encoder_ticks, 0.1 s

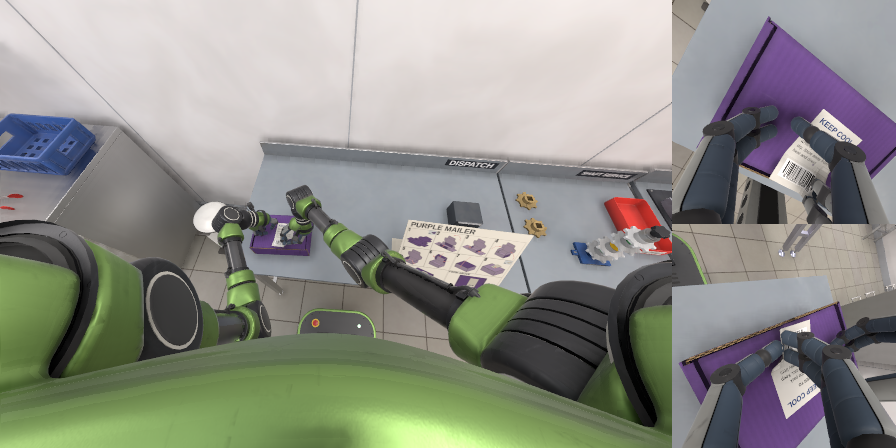R joints -42 34 43 11 -96 -48, 425 228 107, -27 58 -76, 24 81 53, 0, tips 0 -9 145, 12 5 146, -12 5 147. L joints 26 -3 94 45 -82 88, 479 321 97, 17 0 -99, 50 -86 9, 14, tips 0 16 146, 12 -15 146, -12 -14 146. Torso joints 777. Base. Camera 93 5 962, 44 3 -90, 7 -100 0
1575,2435,2537,2172,956,1506,0,0,-9,145,12,5,146,-12,5,147,2348,2016,3117,2559,1117,3046,14,0,16,146,12,-15,146,-12,-14,146,777,0,0,2048

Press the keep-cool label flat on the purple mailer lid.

1614,2479,2437,2253,969,1461,1,0,-1,142,12,-1,144,-12,-1,144,2350,2014,3101,2565,1130,3030,23,0,16,146,12,-15,146,-12,-34,152,776,0,0,2048
